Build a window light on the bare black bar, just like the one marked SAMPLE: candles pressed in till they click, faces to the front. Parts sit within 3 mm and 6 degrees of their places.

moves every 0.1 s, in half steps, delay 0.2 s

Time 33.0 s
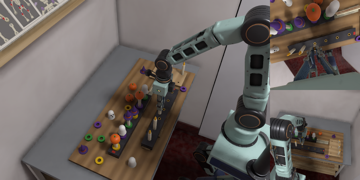C547 R529724429500600500542500591009e590597400

hold
hold
R502512499
R502524499
R502534499
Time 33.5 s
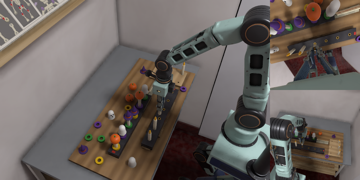C547 R529724429500600500542500591009e589598400

R500536500
R500530500
R500522500
hold
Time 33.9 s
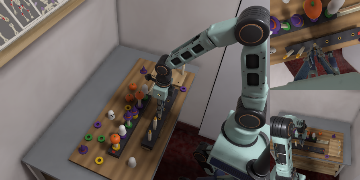C547 R529732429500600500542500591009e584599402

R500504500
hold
hold
R501510502
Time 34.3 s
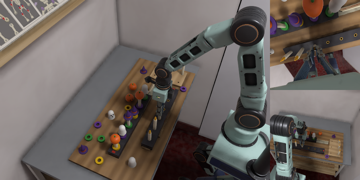C547 R529734429500600500542500591009e584599403

R501520502
R500526500
R502534499
R502534499
